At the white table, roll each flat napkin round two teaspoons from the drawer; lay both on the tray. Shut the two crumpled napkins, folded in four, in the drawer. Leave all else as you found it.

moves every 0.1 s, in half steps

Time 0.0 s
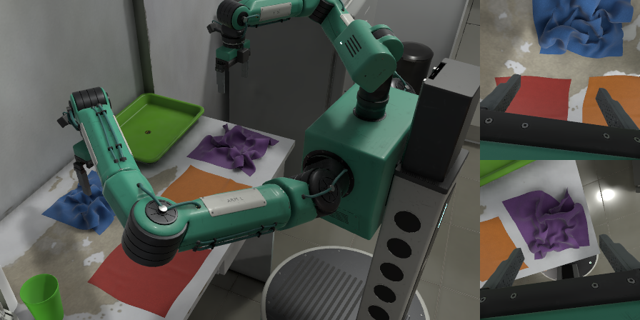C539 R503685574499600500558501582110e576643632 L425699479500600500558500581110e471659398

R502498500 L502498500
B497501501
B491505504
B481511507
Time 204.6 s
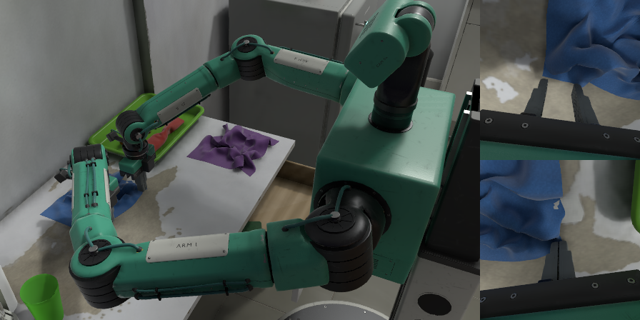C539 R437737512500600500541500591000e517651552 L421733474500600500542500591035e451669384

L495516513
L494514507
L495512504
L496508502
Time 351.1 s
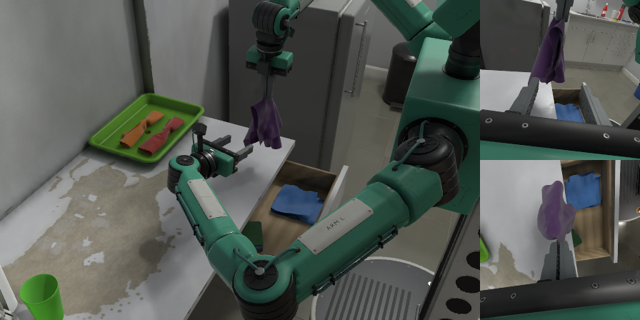C539 R527670530500600500590500456002e587595599 L509686501559517579580500441060e520670374

R503498501500520500500e501492493
R503498501500520500500
R503498501498520501500
R503498501498518501500
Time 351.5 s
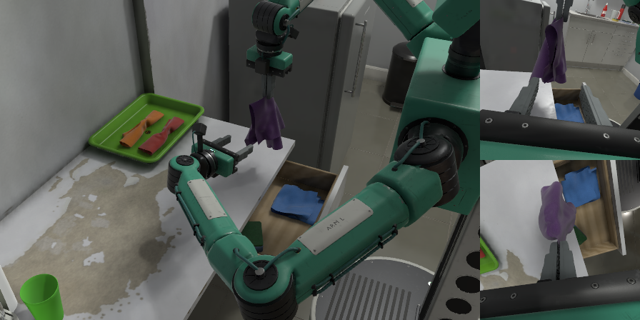C539 R527670530500600500582500443002e588593598 L509686501559517579580500441060e520670374

R503498503500512500500
hold
hold
hold
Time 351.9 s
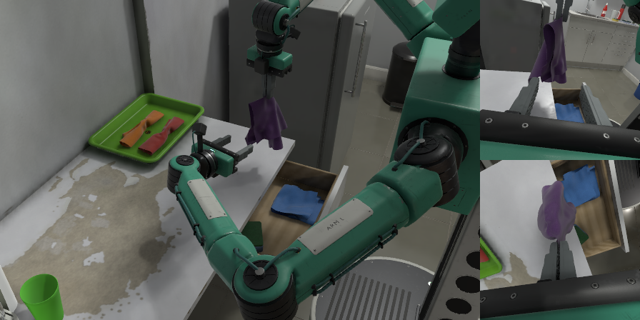C539 R527670531501600500580500441002e588593598 L509686501559517579580500441060e520670374

hold
hold
hold
hold
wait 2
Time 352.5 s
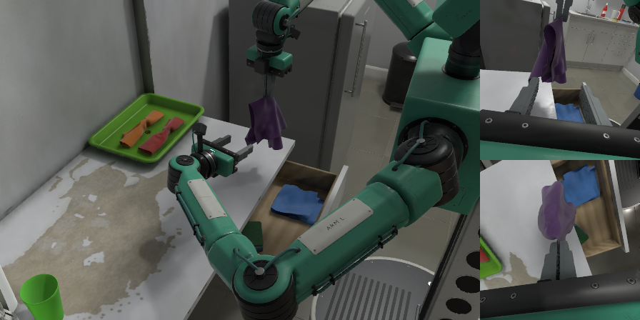C539 R527670531501600500580500441002e588593598 L509686501559517579580500441060e520670374

hold
hold
hold
hold
hold
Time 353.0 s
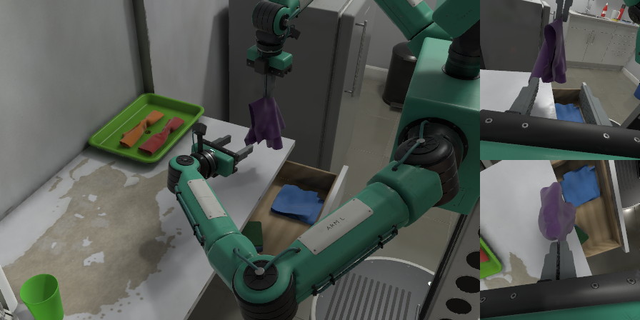C539 R527670531501600500580500441002e588593598 L509686501559517579580500441060e520670374

L507496521e492514517
L515492542e486528533
L519494551e486536537
L517496547e488534536
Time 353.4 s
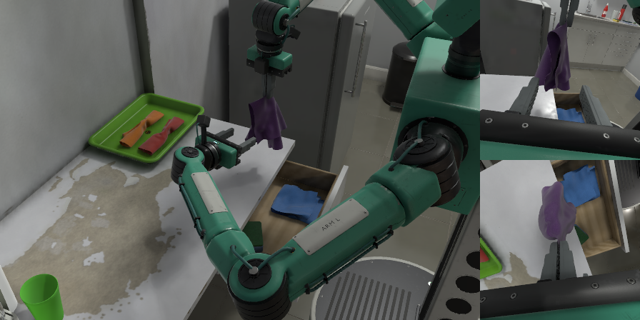C539 R527670531501600500580500441002e588593598 L511685509559517579580500440060e518674379

L517496543e490534535
L518496540e492534535
L519498537e494534534
L520500535500500500497e497536532
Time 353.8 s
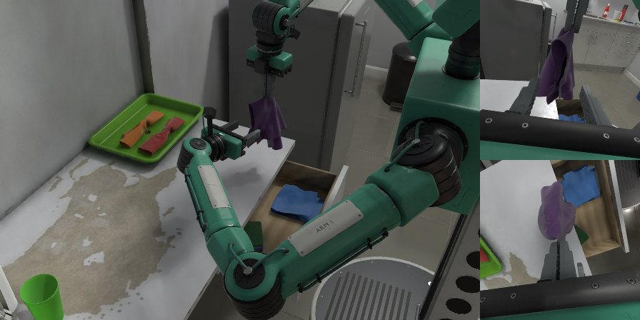C539 R527670531501600500580500441002e588593598 L515684517559517579580500440060e516681386

L521502532
L523502531
L524504529
L526506528
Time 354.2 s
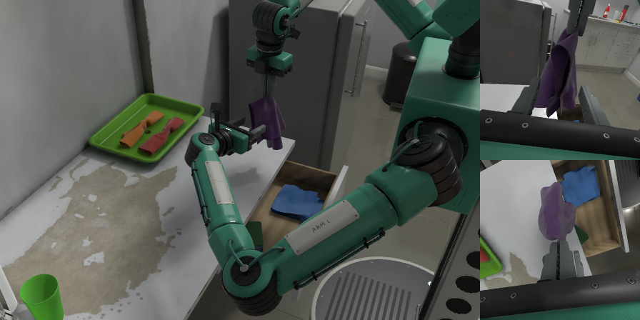C539 R527670531501600500580500441002e588592598 L519686523559517579580499440057e515685391

L524506524
L525506521
L517504512
L507502506
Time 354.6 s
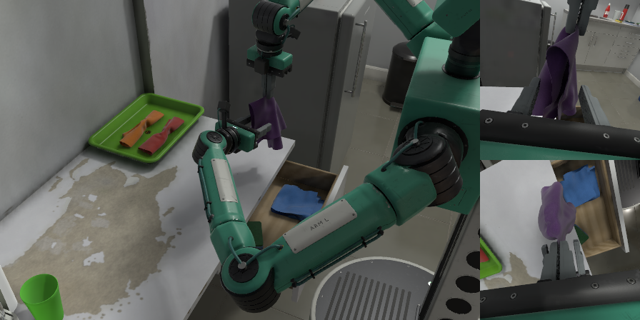C539 R527670531501600500580500441002e588592598 L523687527559517579580500440057e515687394

hold
hold
L502498499501500502496
hold
L503500501500500500496
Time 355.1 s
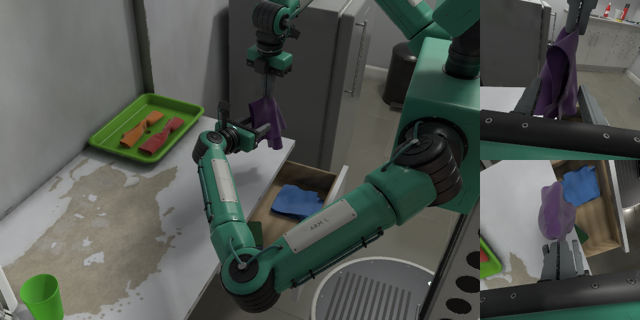C539 R527670531501600500580500441002e588592598 L522687527559517579580500440048e515687394

L503500501
L503498501500500500496
hold
L503496501498500501496
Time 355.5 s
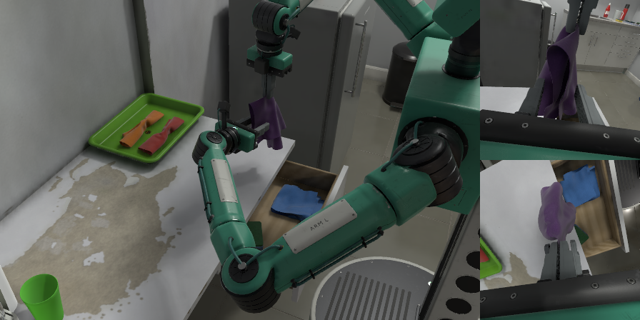C539 R527670531501600500580500441002e588592598 L523687527559517579580500440040e515687394

hold
L503500501500500500496
L502500499
L503496501500500500496
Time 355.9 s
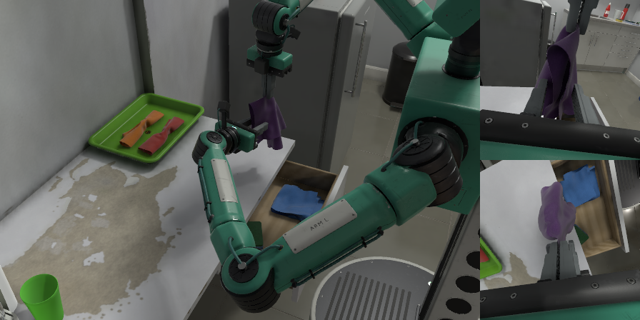C539 R527670531501600500580500441002e588592598 L522687527559517579580500440032e515687394

L503496501
L504500500500500500496
hold
L503498501500500500496e496494502
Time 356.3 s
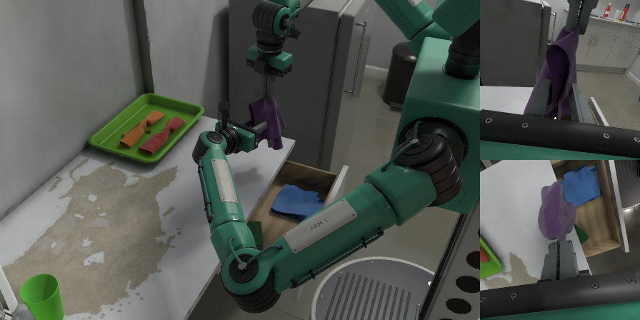C539 R527670531501600500580500441002e588592598 L523687527559517579580500440024e515687394

hold
L502498499500500500496
L502500499
L503498501501500502496
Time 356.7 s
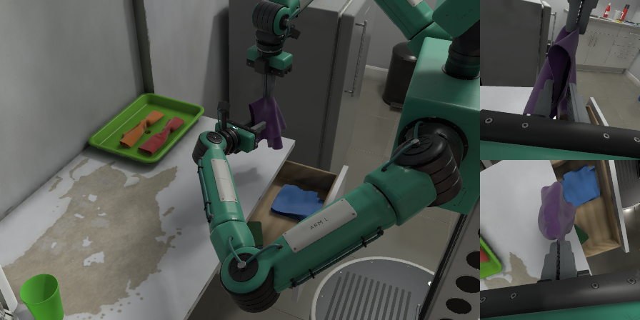C539 R527670531501600500580500441002e588593598 L523687527559517579580500440016e514686393

L503498501
L503498501500500500496
hold
L503498501500500500497
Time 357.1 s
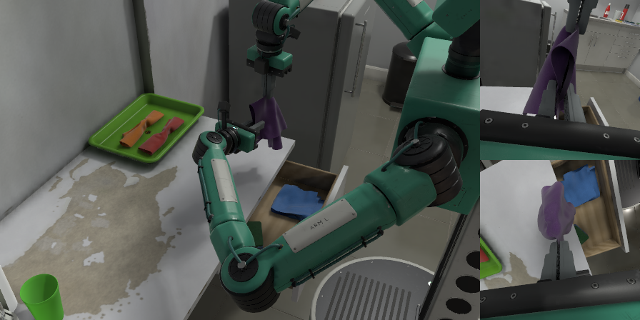C539 R527670531501600500580500441002e588593598 L523687527559517579580500440008e514686394

hold
L503498501500500500497
hold
L503498501498500501497
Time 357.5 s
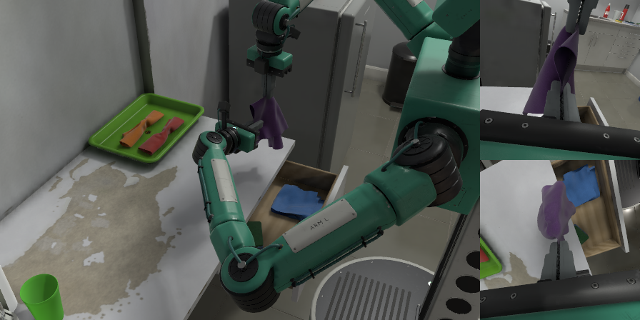C539 R527670531501600500580500441002e588593598 L523687527559517579580500440002e514686394

hold
hold
L502498499500500500505
hold
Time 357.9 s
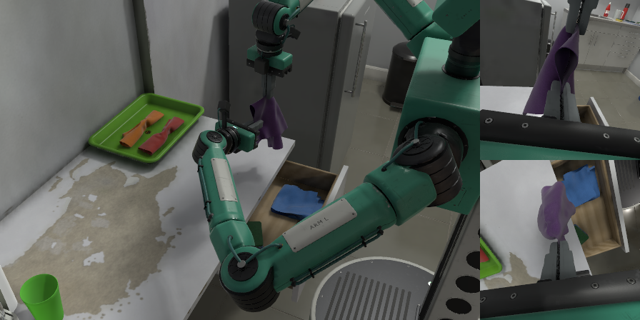C539 R527670531501600500580500441002e588593598 L523687527559517579580500440002e514686394

hold
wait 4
R502482499 L503480501
R502464499 L503462501
R504456500 L503454501
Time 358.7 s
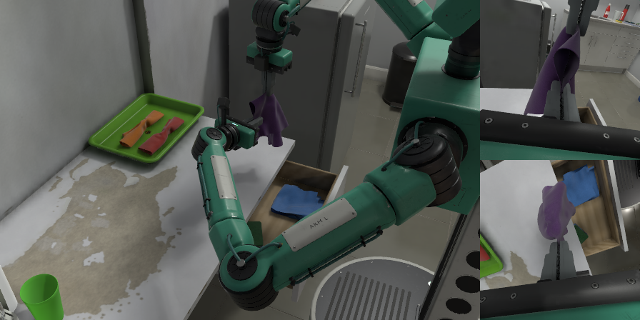C539 R527666531501600500580500441002e589591598 L522683527559517579580500440002e514684394

R504462500 L504460500
R504466500 L503462501
R503468501e507488492 L503468501e493484503
R503472501 L503474501e495486503
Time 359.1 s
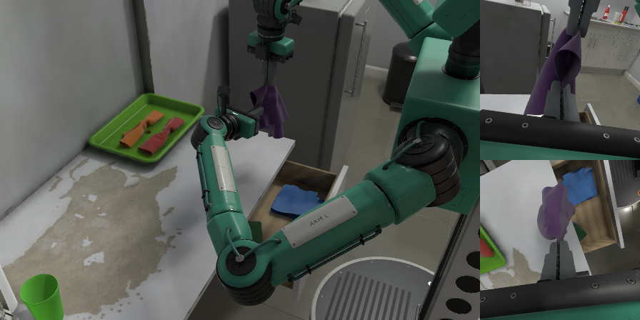C539 R527659531500600500580500441002e591589597 L523676527559517579580500440002e512681394

R504476498500500500528 L503480501e496492502
R502480499 L503486501e497496503
R503484501 L503490501
R503486501
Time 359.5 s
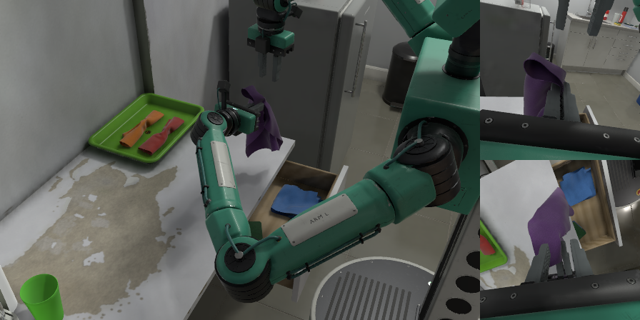C539 R527655530501600500580500441030e592587596 L523673527559517579580500440002e512679394

R503488501 L503494501
R503488501 L503494501
R503486503 L503494501
R507476510 L503494501497500503500
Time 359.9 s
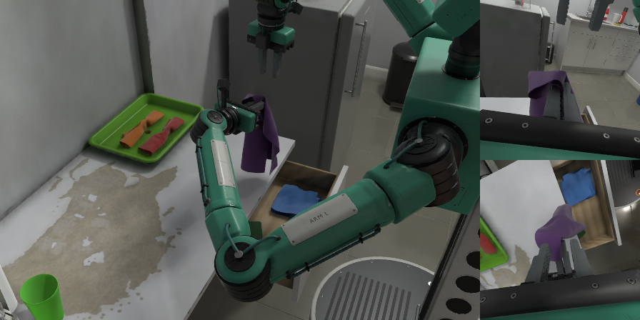C539 R527652531501600500580500441030e593587596 L522672527559517579580500440002e512679394

R513466518 L503496501494500507500
R519460531 L503496501491500509500
R521464541 L503496501488500508500
R523480551 L503496501483498512500
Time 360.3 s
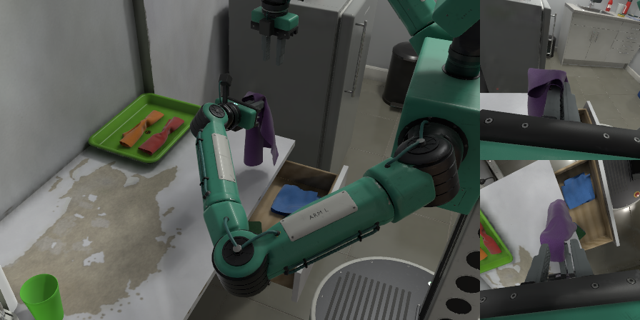C539 R530645536500600500580500441030e598585600 L522672527558525578580500440002e510675395

R522494558 L503496501477498517500
R519502570e536512541 L503494501473498519500e483436512
R517504580 L505494502473498519500
R517506585 L505492502474498521500
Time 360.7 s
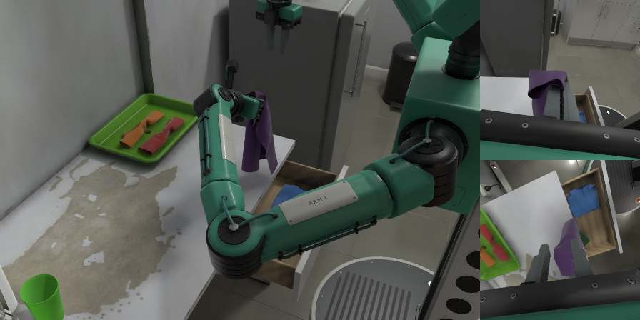C539 R533645551500600500580500441030e606588609 L523671527552545572581499442002e507663396

R516506587 L505492502474498521500
R513508586 L503492503473496519500
R513508580e535522537 L504492500473496519500
R514510573500496500500e531520530 L504492500473498519500
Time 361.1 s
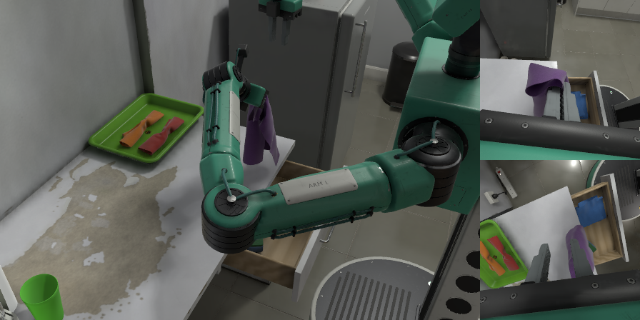C539 R535647567500600500580500441030e614593619 L523670528545562564582499443002e505652401

R513510567500490500500 L506492499475496518500e493446532
R512514565500488500500 L506492499476496515500e495444533
R511516563500488500500 L504492498476496515500
R510520561501490502500 L504492500476496515500
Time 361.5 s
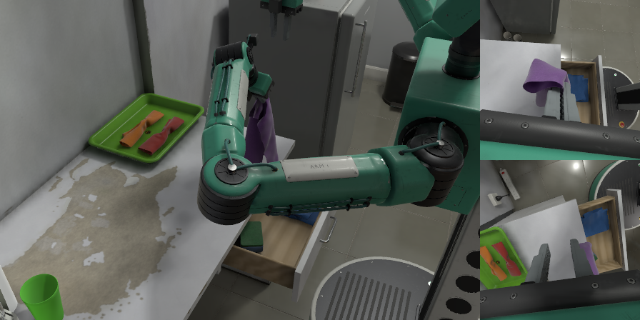C539 R537650583500600499585499447030e620599625 L524669528534579551584499446002e504640407

R510522559501490502500 L506490499476494515500
R509526558502488499500 L505492497476494515500
R507528554502488499500 L505492497476496515500
R506528552500488500500e514522516 L505494497474496516500
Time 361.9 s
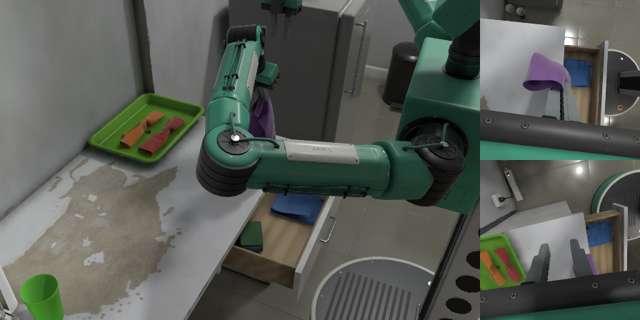C539 R538656595500600500589500454030e625605631 L525667528523590537586499449002e503631415

R506526548500490500500 L505494497476494515500
R506516528 L507492497475492514500
R503506507 L505492497476488511500
L505494496478486510500e510458542
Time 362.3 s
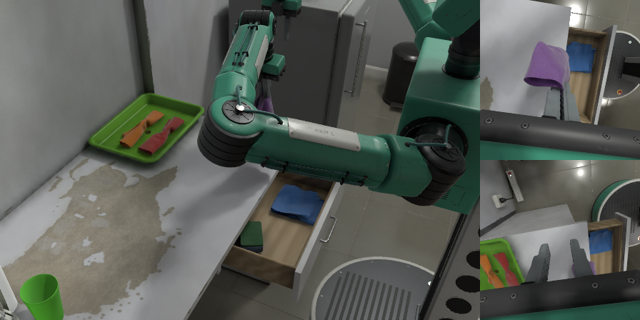C539 R539660602500600500591500458030e627607633 L526666528512597521589499454002e505622424

L505494496478486510500
L506494495478486510500
L507494497476486511500
L505494496476486511500
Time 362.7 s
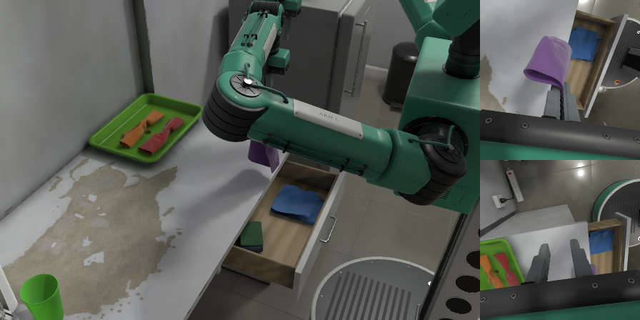C539 R539660602500600500591500458030e627607633 L526665527504600505593498464002e507614432

L506494495478486510500
L506496495477486508500
L506496495477488508500
L503496497485492507500
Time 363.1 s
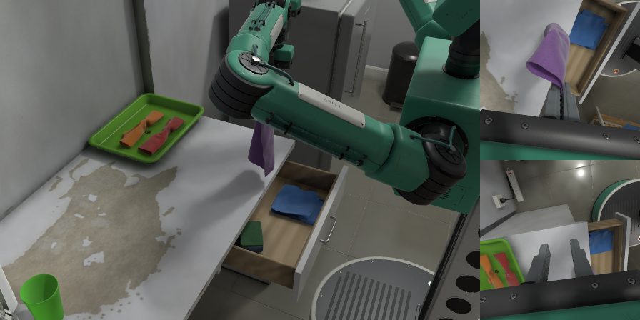C539 R539660602500600500591500458030e627607633 L527665527498599489596499474002e510608441

hold
hold
L503498497502500499500
hold
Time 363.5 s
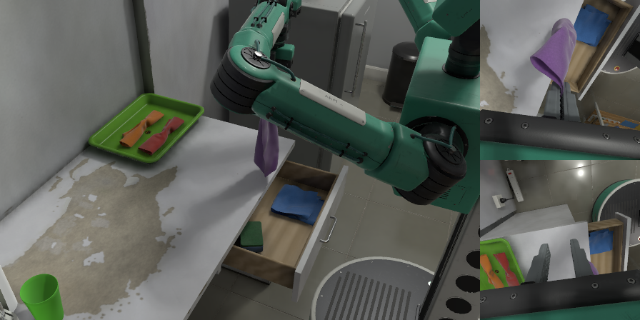C539 R539660602500600500591500458030e627607633 L527665527497599486597500475002e510608442

hold
R501498497 L500498496
R500498496
hold
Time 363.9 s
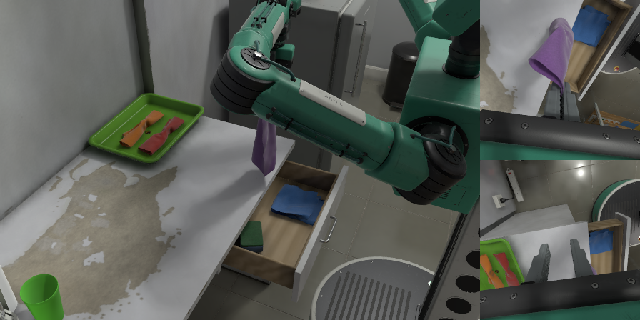C539 R539660602500600500591500458030e627607633 L527665526497599487597500475002e510608442

L503500497
hold
hold
hold
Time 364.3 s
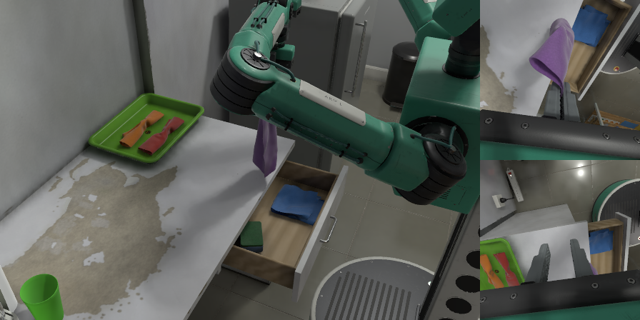C539 R539660602500600500591500458030e627607633 L528665526497599487597500475002e510608442

hold
hold
hold
hold
hold
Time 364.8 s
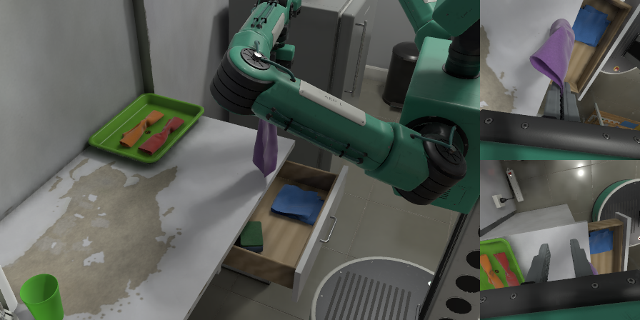C539 R539660602500600500591500458030e627607633 L528665526497599487597500475002e510608442

hold
hold
hold
hold
L506498495500488500500e504492500
